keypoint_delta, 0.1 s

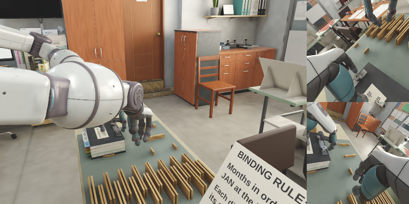R -57 415 734, -4 100 6, 46 -4 89, 14, tips 21 41 153, 33 75 154, 9 75 154. L -194 464 924, -4 100 -1, -100 -4 -3, 47, tips 22 -12 153, 22 -104 155, 9 -54 93. Base. Camera 1351, -1 34 94, 100 2 0

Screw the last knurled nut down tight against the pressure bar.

R500500500i500500500m500500500 L495499500505501500496501499t500500500i500500500m500500499 B500500500
